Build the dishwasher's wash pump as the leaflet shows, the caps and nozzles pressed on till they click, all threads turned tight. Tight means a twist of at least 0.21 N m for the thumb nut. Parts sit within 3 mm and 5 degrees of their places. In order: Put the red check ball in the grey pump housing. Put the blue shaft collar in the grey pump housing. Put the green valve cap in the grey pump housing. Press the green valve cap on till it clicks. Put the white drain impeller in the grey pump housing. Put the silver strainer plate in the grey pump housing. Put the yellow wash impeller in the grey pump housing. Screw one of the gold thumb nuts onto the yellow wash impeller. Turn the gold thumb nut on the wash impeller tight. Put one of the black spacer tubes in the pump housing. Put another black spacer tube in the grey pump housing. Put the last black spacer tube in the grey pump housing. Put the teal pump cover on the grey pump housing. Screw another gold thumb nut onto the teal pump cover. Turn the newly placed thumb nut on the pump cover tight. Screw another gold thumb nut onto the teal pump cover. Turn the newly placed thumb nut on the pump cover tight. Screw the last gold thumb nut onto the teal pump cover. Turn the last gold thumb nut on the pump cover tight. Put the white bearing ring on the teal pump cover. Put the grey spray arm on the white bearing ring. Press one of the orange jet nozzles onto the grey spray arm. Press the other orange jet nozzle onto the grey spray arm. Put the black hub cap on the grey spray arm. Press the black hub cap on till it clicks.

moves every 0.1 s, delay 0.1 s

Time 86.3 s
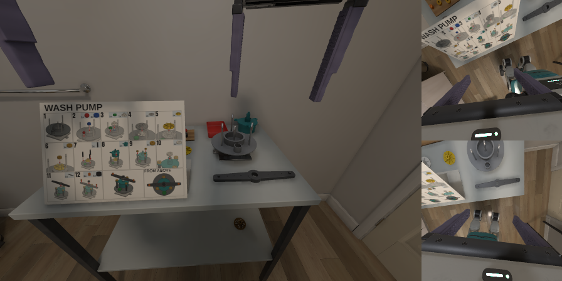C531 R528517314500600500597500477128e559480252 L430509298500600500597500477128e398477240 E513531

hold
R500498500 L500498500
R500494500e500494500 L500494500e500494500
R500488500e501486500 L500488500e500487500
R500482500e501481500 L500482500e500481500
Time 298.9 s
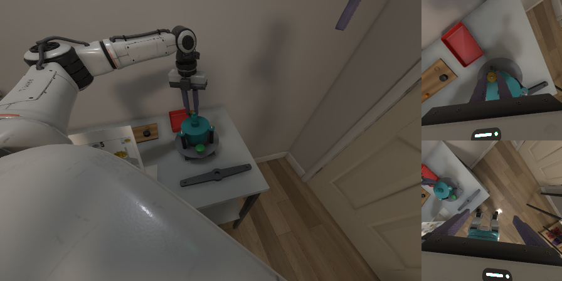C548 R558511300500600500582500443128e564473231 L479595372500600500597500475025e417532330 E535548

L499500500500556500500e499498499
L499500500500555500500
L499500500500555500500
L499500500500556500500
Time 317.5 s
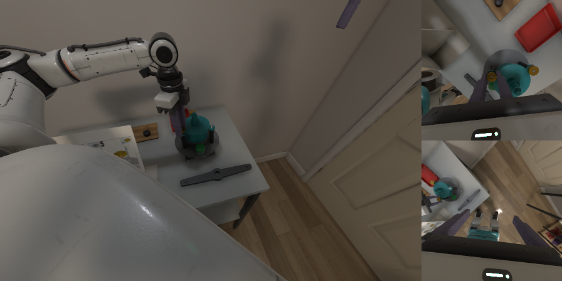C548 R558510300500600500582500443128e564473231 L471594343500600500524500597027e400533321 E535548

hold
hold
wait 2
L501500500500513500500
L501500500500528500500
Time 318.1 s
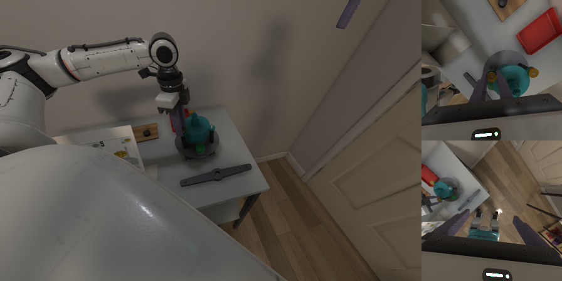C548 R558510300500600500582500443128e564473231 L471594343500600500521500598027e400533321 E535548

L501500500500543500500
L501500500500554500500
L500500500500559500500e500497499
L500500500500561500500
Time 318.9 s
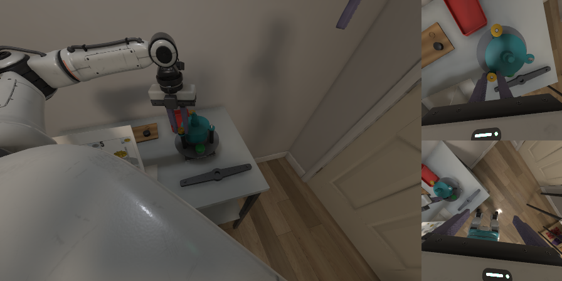C548 R558510300500600500582500443128e564473231 L472594343500600500599500487027e400533321 E535548

L499500500500560500500
L499500500501560500500e501497499
L499500500501560500500
L499500500500560501500
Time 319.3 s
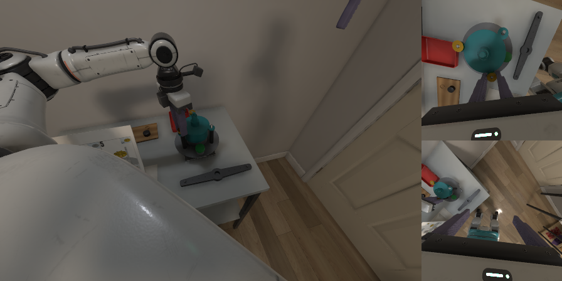C548 R558510300500600500582500443128e564473231 L472594343500600500552500414027e400533321 E535548

L499500501501560501500
L499500501501560500500
L499500501501560500500
L499500501501560500500e500498499
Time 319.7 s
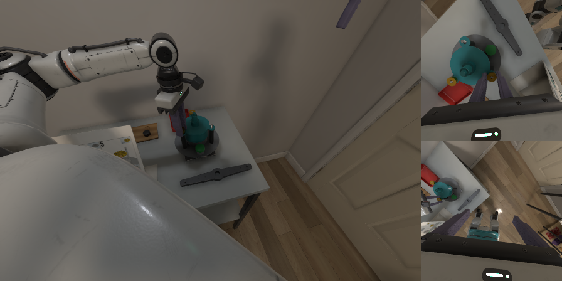C548 R558510300500600500582500443128e564473231 L472594343500600500465500406027e400534321 E535548

L499500501501559500500
L499500501501559500500
L499500502501560500500
L500500502501560500500
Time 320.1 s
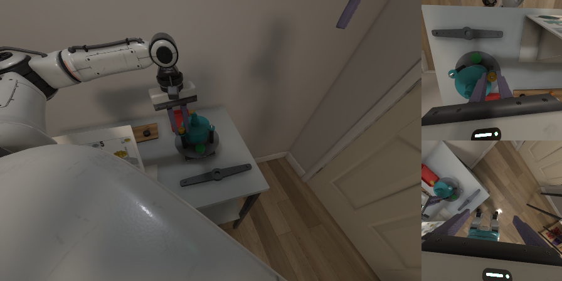C548 R558510300500600500582500443128e564473231 L472594343500600500405500469027e400534321 E535548

L500500502501560500500
L500500502501558500510e498497498
L500500502501547500500
L500500501500532500500
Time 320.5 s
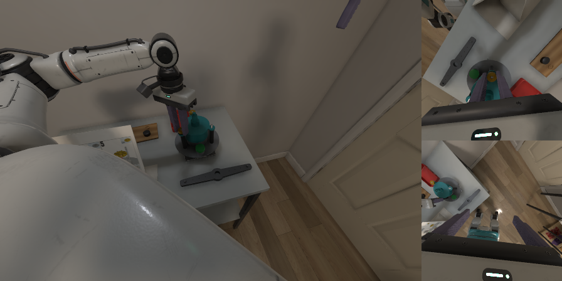C548 R558510300500600500582500443128e564473231 L472594343500600500416500554027e400534321 E535548

L500500501500506500500
L501500500500481500500
L501500500501459500500
L500500500501446499500
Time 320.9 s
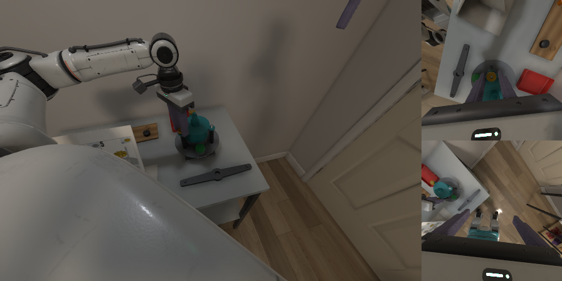C548 R558510300500600500582500443128e564473231 L472594343500600500424500565037e400534321 E535548

L500500500500441499500
L500500500500440500500
L500500500500440500500e501498500
L500500500500441500500
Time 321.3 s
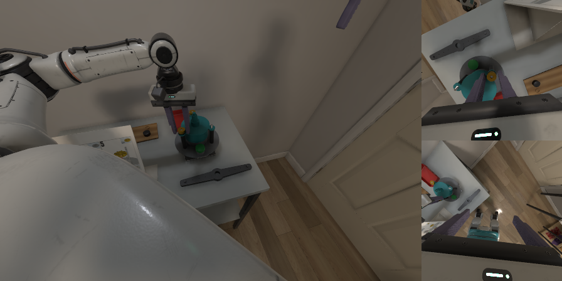C548 R558510300500600500582500443128e564473231 L472594343500600500401500486037e400534321 E535548

L500500500500441500500
L500500500500440500500
L500500500500440499500e499497498
L500500500500440499500
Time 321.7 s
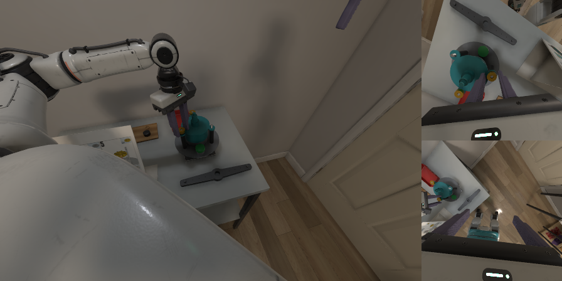C548 R558510300500600500582500443128e564473231 L472594344500600501449500414037e400534321 E535548

L500499500500440500500
L500500500499440500500
L500500500499440500500
L500500500500440500500
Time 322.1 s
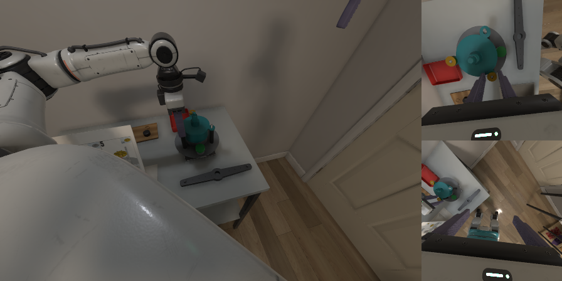C548 R558510300500600500582500443128e564473231 L472594344500600500536500407037e400533321 E535548

L500500500500441500500e499497499
L500500500500441500500
L500500500500440500500
L500501500500440500500
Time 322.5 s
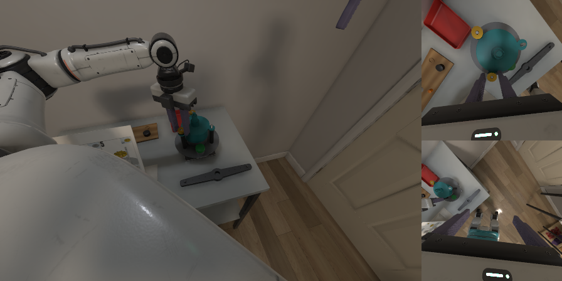C548 R558510300500600500582500443128e564473231 L472594344500600500595500470037e400533321 E535548

L500500500500440499500
L500500500500440499500
L500500500500440500500e499498499
L500500500500442500477
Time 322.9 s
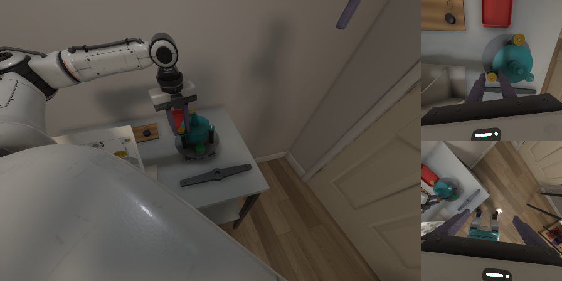C548 R558510300500600500582500443128e564473231 L472594344500600500583500556037e400534321 E535548

L500499500500453500500
L500500500500466500500
L500500500500482500500
hold
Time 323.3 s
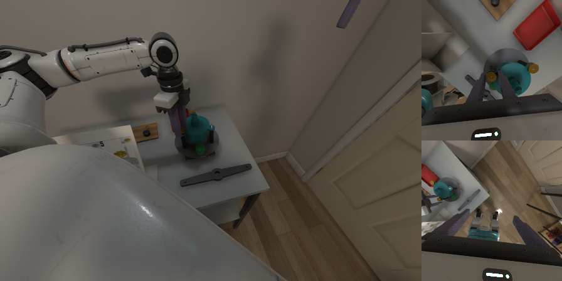C548 R558510300500600500582500443128e564473231 L472594343500600500527500596026e400533321 E535548

L500500501500499500500
hold
hold
hold
L500500501500513500500
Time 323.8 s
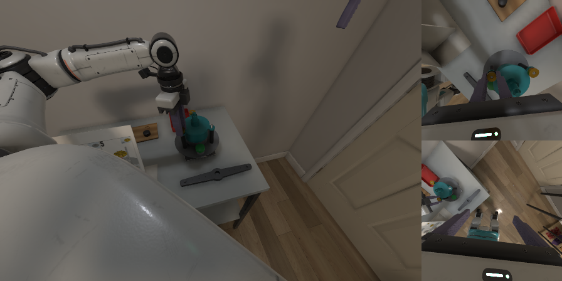C548 R558510300500600500582500443128e564473231 L472594343500600500521500598025e400533321 E535548

L500500501500527500500
L500500501500542500500
L500500500500554500500e499498499
L500500500500560500500
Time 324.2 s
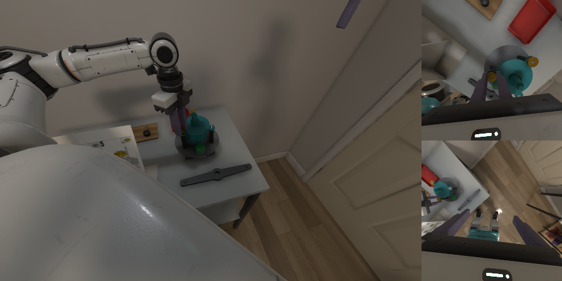C548 R558510300500600500582500443128e564473231 L472594343500600500555500584025e400534321 E535548

L500500500500560500500
L500500501500560500500
L500500501500560500500
L500500501500560500500e499498499
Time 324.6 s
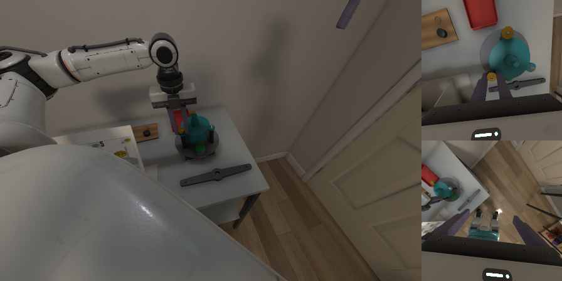C548 R558510300500600500582500443128e564473231 L472594343500600500600500509025e400534321 E535548

L500500500500560500500
L500500501500560500500
L500500501500560500500
L500500501501560500500
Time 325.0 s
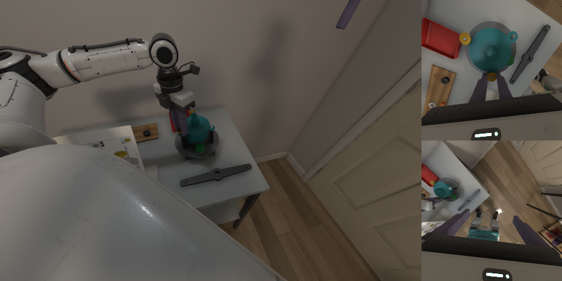C548 R558510300500600500582500443128e564473231 L472594343500600500569500428025e400533321 E535548

L500500501501560500500
L499500501500559500500e500498499
L499500501500559500500
L500500501501560500500
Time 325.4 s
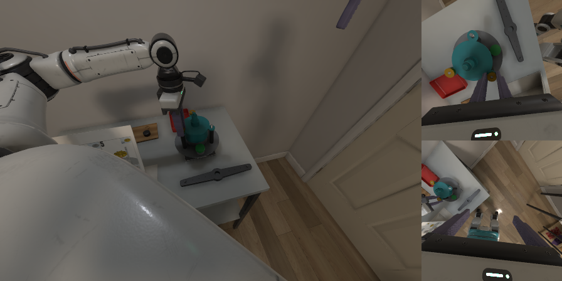C548 R558510300500600500582500443128e564473231 L472594343500600500487500401025e400534321 E535548

L500500501501560500500
L500500501501560500500
L500500501501560500500e499499499
L500500501501560500500
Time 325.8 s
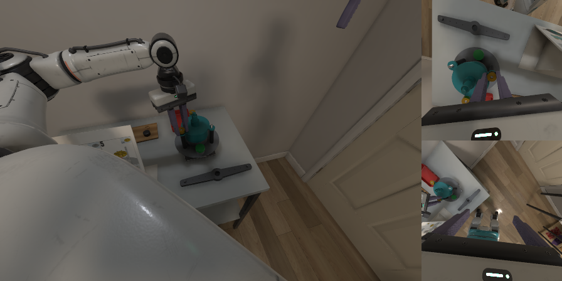C548 R558510300500600500582500443128e564473231 L472594343500600500414500449025e400534321 E535548

L500500501500560500500
L500500501500560500500
L500500501501558500512e498498498
L500500501500547500500
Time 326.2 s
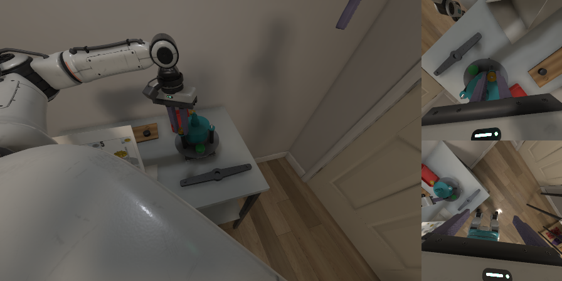C548 R558510300500600500582500443128e564473231 L472594343500600500406500535025e400534321 E535548

L500500501500532500500
L500500501500506500500
L500500501500481500500
L500501500500460500500
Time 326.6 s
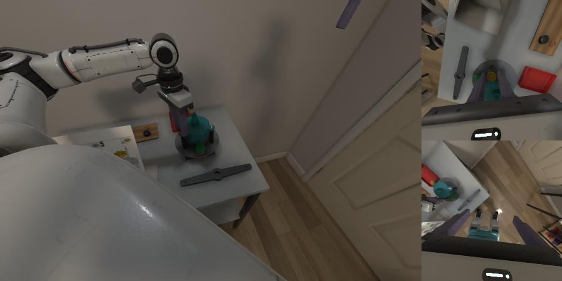C548 R558510300500600500582500443128e564473231 L472594344500600500431500573037e400534321 E535548

L500500499500446500500
L500500499500441500500
L500500500500440500500e500497499
L500500500500440500500
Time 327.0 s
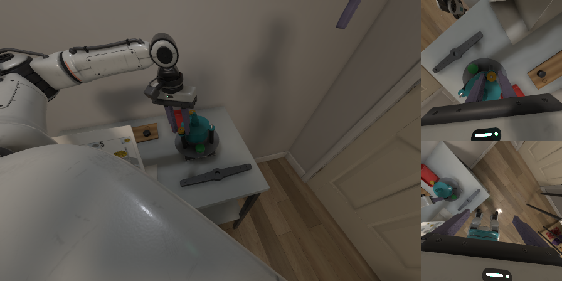C548 R558510300500600500582500443128e564473231 L472594343500600500400500509037e400534321 E535548

L500500500500440500500
L500501500500440500500
L500500500500440500500
L500500500500441500500
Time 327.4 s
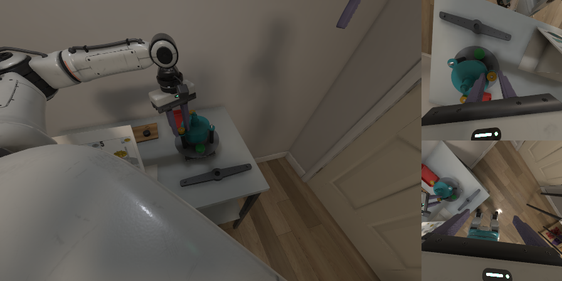C548 R558510300500600500582500443128e564473231 L472594344500600500432500427037e400534321 E535548

L500500500500441500500e501498500
L500500500500440500500
L500500500500440500500
L500500500500440500500
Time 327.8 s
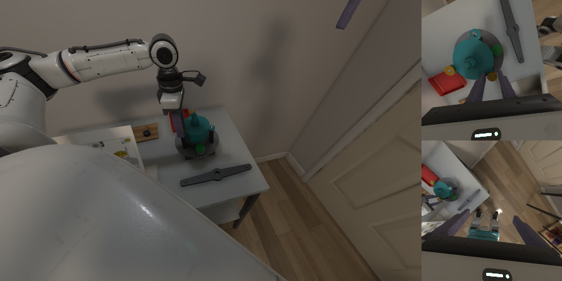C548 R558510300500600500582500443128e564473231 L472594344500600500514500401037e400534321 E535548

L500500500500440500500
L500500500500440500500e500496499
L500500500500441499500
L500499500500441499500
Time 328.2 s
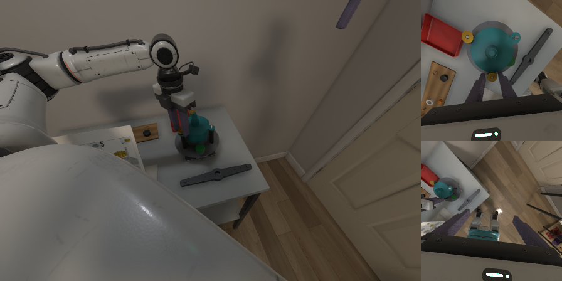C548 R558510300500600500582500443128e564473231 L471595344500600500586501450037e400533321 E535548

L500500499499440500500
L500500500500440500500
L500500500500440500500
L500500500500440500500
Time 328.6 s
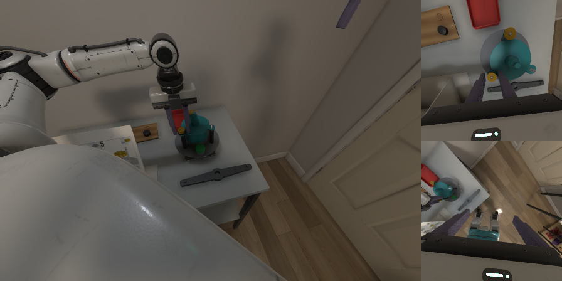C548 R558510300500600500582500443128e564473231 L472594343500600500593500536037e400533321 E535548

L500500500500442499477e500498499
L500500500500453499500
L500500500500466500500
L500500500500482500500
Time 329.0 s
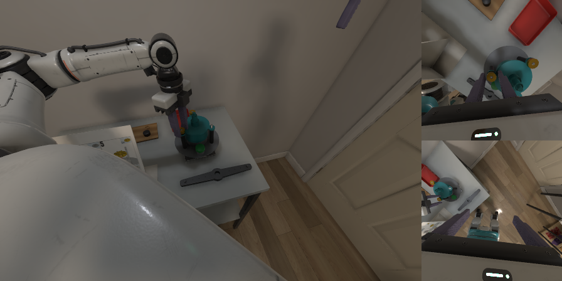C548 R558510300500600500582500443128e564473231 L471594343500600500537500593037e400533320 E535548

L500500500500494500500
hold
hold
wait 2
L500500500500512500500
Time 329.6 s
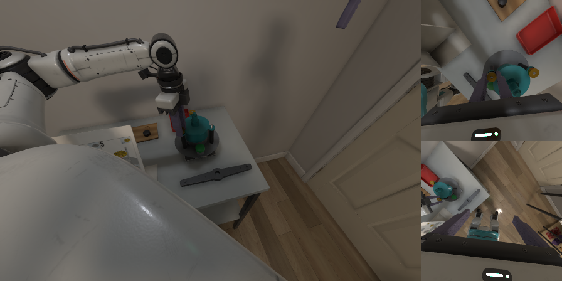C548 R558510300500600500582500443128e564473231 L471594343500600500522500598027e400533321 E535548

L500500500500527500500
L500500500500542500500
L500500500500553500500
L500500500500559500500e500496499
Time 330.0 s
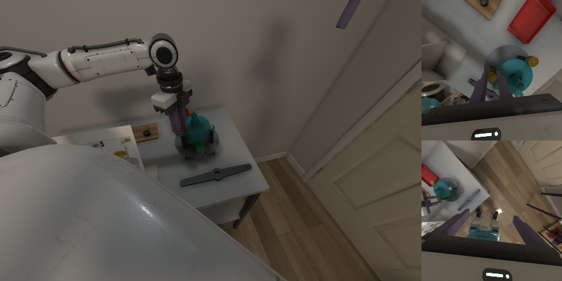C548 R558510300500600500582500443128e564473231 L471594343500600500555500583027e400534321 E535548

L500500500500560500500
L500500500500560500500
L500500500500560500500
L500500500500560500500
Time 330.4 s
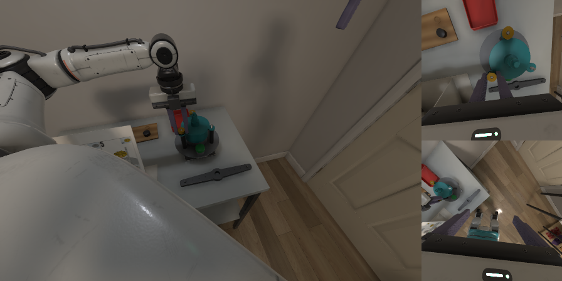C548 R558510300500600500582500443128e564473231 L472594343500600500600500509027e400533321 E535548

L500500500500560500500
L499500500500560500500
L499500500501560500500
L499500500501560500500e500498499
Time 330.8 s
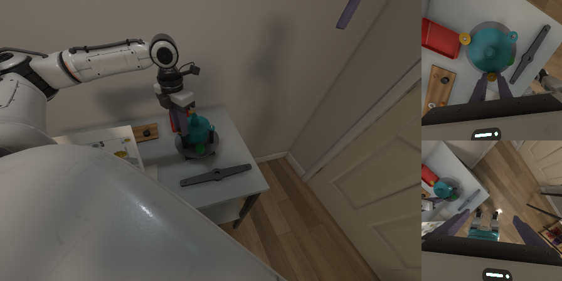C548 R558510300500600500582500443128e564473231 L472594343500600500569500428027e400534321 E535548

L499500501500559500500
L499500501500559501500
L499500501501560501500
L499500501501560500500
